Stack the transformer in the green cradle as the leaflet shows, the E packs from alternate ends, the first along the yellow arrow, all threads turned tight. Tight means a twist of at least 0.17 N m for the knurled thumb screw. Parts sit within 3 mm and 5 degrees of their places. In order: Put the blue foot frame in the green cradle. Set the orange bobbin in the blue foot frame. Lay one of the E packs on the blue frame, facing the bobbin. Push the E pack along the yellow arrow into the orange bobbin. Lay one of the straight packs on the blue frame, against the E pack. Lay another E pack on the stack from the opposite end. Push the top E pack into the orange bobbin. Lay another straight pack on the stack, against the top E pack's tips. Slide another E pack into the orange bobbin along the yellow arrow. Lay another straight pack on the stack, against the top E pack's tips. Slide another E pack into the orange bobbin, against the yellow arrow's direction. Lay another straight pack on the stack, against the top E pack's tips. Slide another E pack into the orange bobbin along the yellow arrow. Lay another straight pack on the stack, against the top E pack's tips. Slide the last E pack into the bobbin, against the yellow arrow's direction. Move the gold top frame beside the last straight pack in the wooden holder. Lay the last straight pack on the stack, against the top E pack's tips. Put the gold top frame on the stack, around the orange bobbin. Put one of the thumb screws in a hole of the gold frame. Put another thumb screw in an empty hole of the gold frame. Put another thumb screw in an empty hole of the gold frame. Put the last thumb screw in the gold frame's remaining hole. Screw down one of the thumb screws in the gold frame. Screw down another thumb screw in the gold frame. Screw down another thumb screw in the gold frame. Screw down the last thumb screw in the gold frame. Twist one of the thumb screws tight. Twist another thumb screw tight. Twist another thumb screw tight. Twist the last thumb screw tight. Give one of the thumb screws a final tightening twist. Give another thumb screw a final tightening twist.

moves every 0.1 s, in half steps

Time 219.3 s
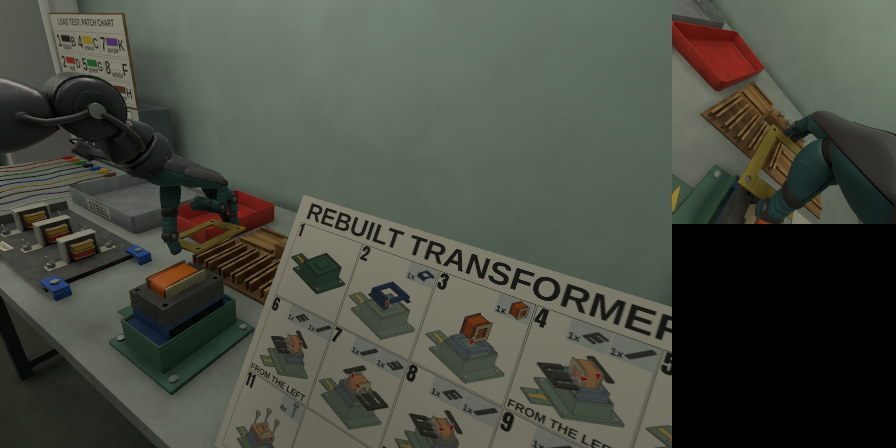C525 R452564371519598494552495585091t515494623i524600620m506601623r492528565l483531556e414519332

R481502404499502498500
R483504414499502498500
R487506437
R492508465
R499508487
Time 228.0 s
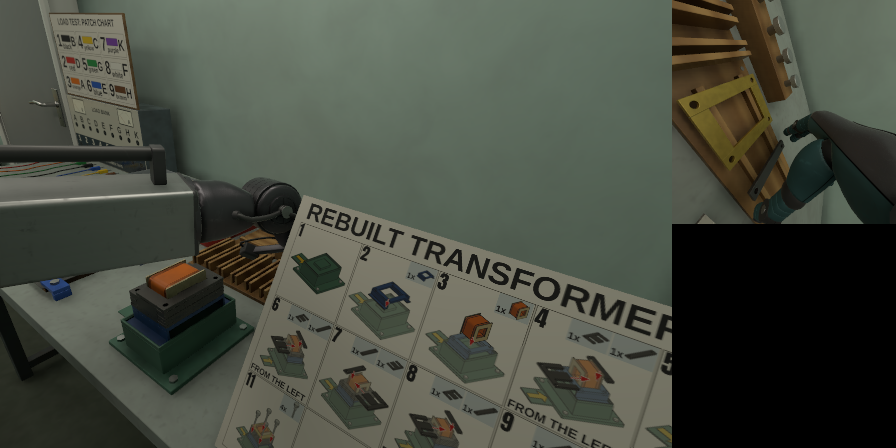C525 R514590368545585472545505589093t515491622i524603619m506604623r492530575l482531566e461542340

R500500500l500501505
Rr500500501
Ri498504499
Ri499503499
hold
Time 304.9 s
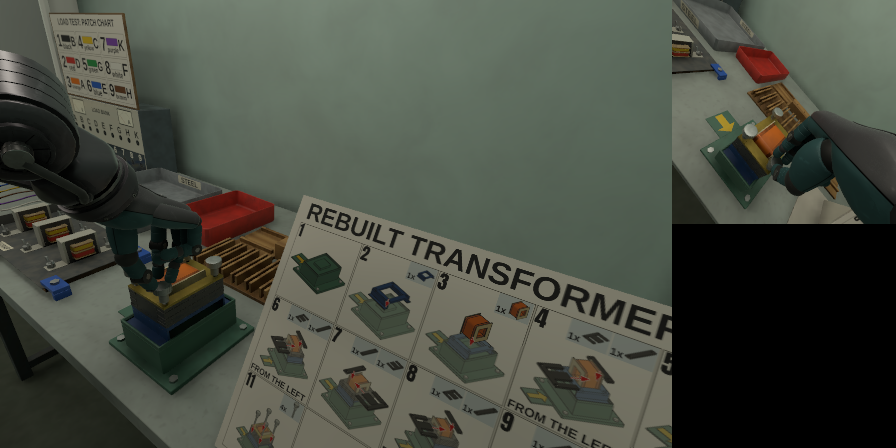C525 R450563339501600499517501598006t515537622i524558622m506558623r492531578l482532570e426513297

R506498501502384503500
R504502502501414502500
R504510502501462502500
R501510502501522502500
R500508500499578503500
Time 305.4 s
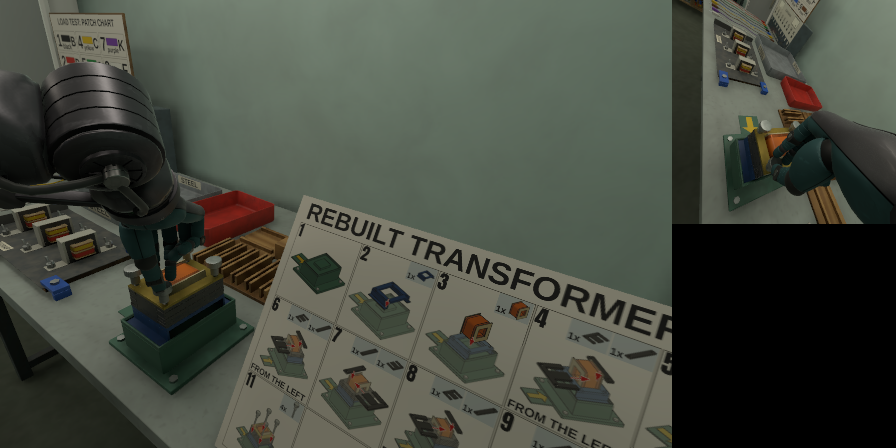C525 R450564340501600501485500599006t515537622i524558622m506557622r492531578l482532570e440514299

R499508498498606501500
R499508498498614501500
R500508500500614500500m501500501
R498510501500610500500m501500501
R498510501500608500500
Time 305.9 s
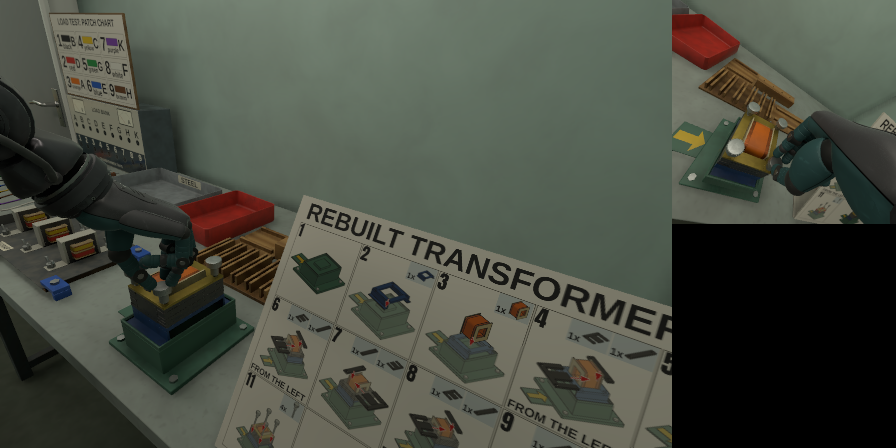C525 R450564340500600500579500562007t515537622i524558622m507559622r492531578l482532570e415513300

R499510503498608501500m500499502
R500510504498610501500
R500510504498614501500
R500510504498616501500
R500510504498616501500
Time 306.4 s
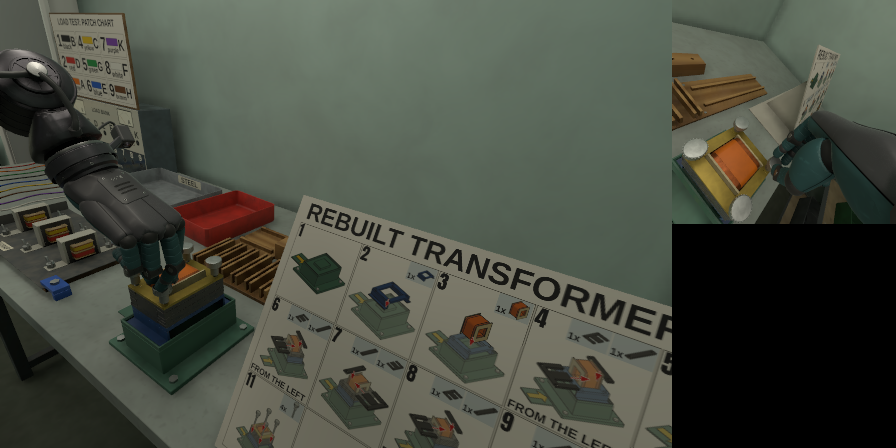C525 R450564340500600500592500461006t515537622i524558622m507557623r492531578l482532570e408513324

R500510504501618502500m499501501
R503508505501618502500
R503506505498598501500m499500499
R503504505497552502500
R504504502498516501500m500500499
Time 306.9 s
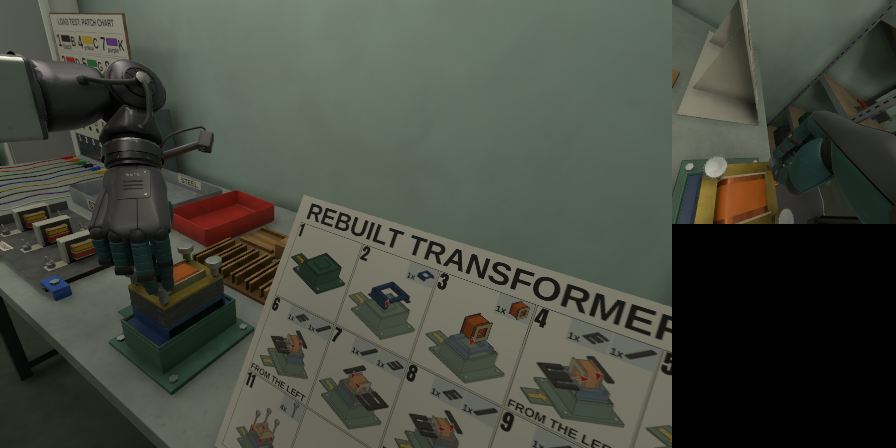C525 R450564340499600500538500407006t514537622i524558622m506559623r492531578l482532570e422514344

Rt501500500
Ri499501500
R501502502
R501496502m501499499
R503492501500482500500
R503494501500438500500
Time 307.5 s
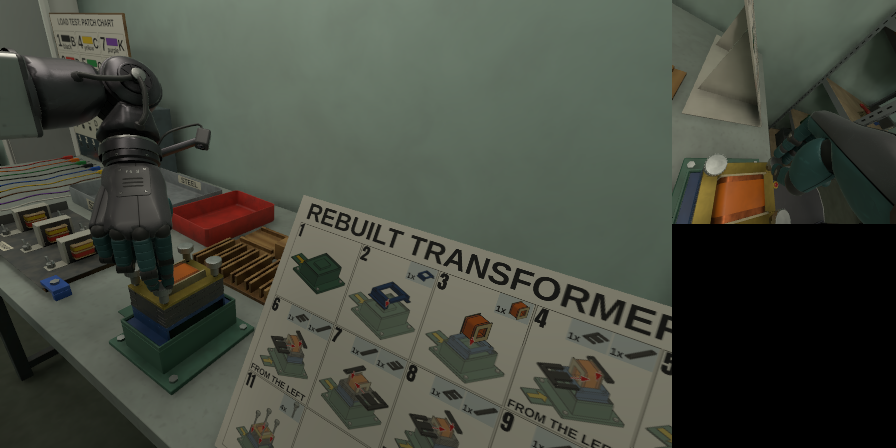C525 R450563341499600500549500413006t515537622i523559622m507558622r492531578l482532570e421513343

R500498500500400500500i501500500m500499500
R499498498502386499500
R499498498502384499500
R499500498502386499500
R501500497502386499500
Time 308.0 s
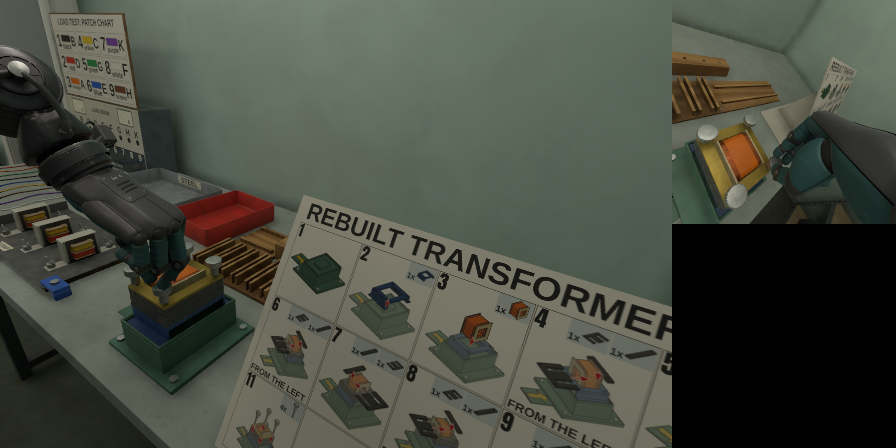C525 R449563340498600499600502501006t515537622i524559622m507558623r492531578l482532570e407513319

R502500499502388499500
R502500499504390500500
R503498498504390500500
R505498497502390499500
R506500499503388501500
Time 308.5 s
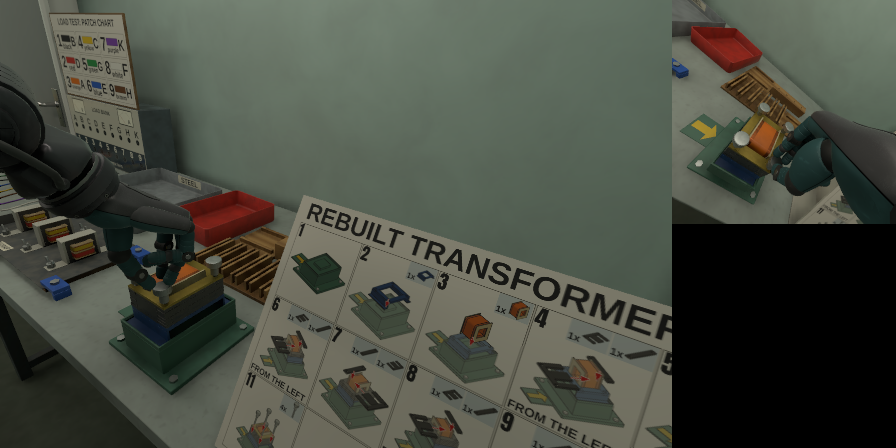C525 R450563339500600498548501588006t515537622i524559622m507558623r492531578l482532570e418513298

R506500501504386502500
R506498501503384501500
R504500502503396501500
R504506502502438503500
R503510501499490503500
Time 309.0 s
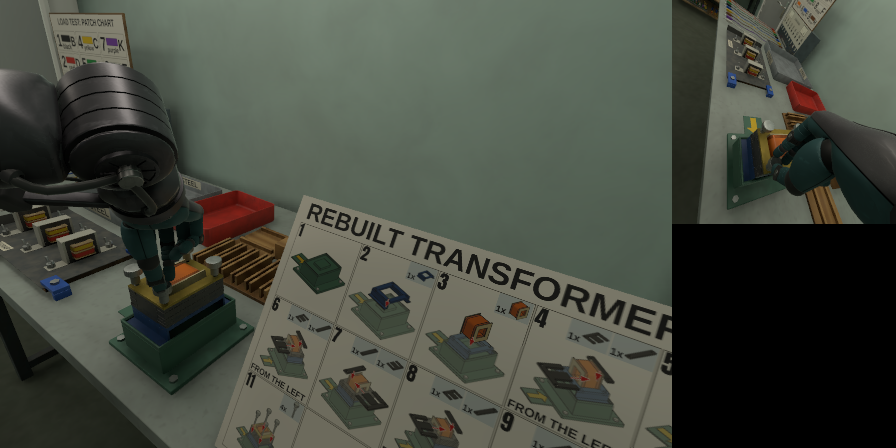C525 R450564340501600501469499595006t515537622i524559622m506557622r492531578l482532570e441513299

R500508500499550503500
R500508500499596503500m500501501
R500508500498614501500
R500508500498616501500
R498510501500612500500
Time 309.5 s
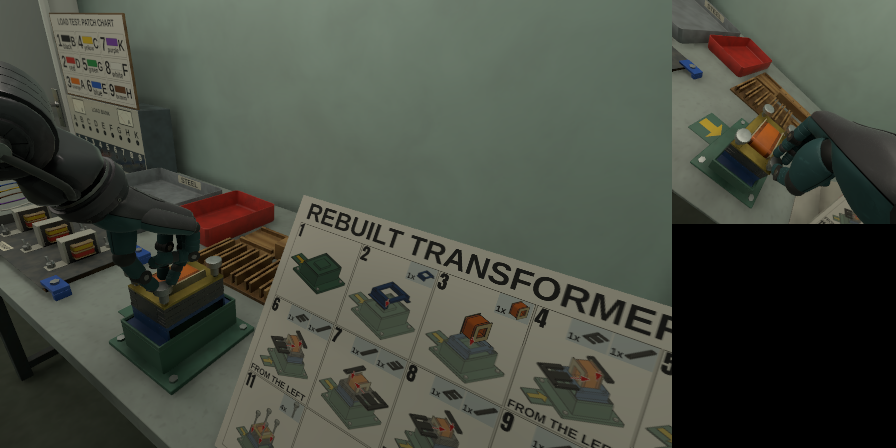C525 R450564340500600500556500583006t515537622i524559622m506557622r492531578l482532570e421513297

R498510501500608500500
R498510501498608501500m500502502
R499510503498610501500
R500510504500612500500
R502510503500614500500
